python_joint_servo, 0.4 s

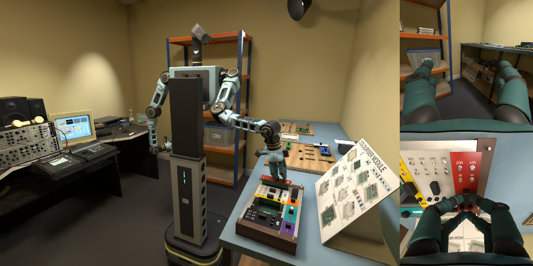R joints -50 -7 101 80 56 -74 -108, -268 -564 952, 2 -26 -97, 100 -6 3, 5, tips 19 -10 130, 19 11 131, -19 5 130, -19 -5 130. L joints -9 34 -79 38 48 96 88, 204 261 848, 83 -54 10, -55 -84 4, 112, tips 19 66 131, 19 -66 131, -19 -66 131, -19 66 131. Torso joints 881. Base. Camera -1153 -608 1401, 86 43 -28, 44 -90 -2
right.servo_j([-0.871, -0.123, 1.768, 1.393, 0.982, -1.288, -1.886])
right.gripper.move(0.005)
right.move_thumb(0.019, -0.010, 0.130)
right.move_index(0.019, 0.011, 0.131)
right.move_middle(-0.019, 0.005, 0.130)
right.move_ring(-0.019, -0.005, 0.130)
left.servo_j([-0.155, 0.602, -1.382, 0.662, 0.830, 1.673, 1.544])
left.gripper.move(0.112)
left.move_thumb(0.019, 0.066, 0.131)
left.move_index(0.019, -0.066, 0.131)
left.move_middle(-0.019, -0.066, 0.131)
left.move_ring(-0.019, 0.066, 0.131)
torso.move(0.881)
base.move(0.000, 0.000, 0.000)

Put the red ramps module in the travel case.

right.servo_j([-0.865, -0.112, 1.759, 1.357, 0.982, -1.271, -1.909])
right.gripper.move(0.000)
right.move_thumb(0.019, 0.010, 0.120)
right.move_index(0.019, -0.022, 0.110)
right.move_middle(-0.019, -0.025, 0.108)
right.move_ring(-0.019, 0.023, 0.109)
left.servo_j([-0.155, 0.601, -1.382, 0.661, 0.830, 1.673, 1.545])
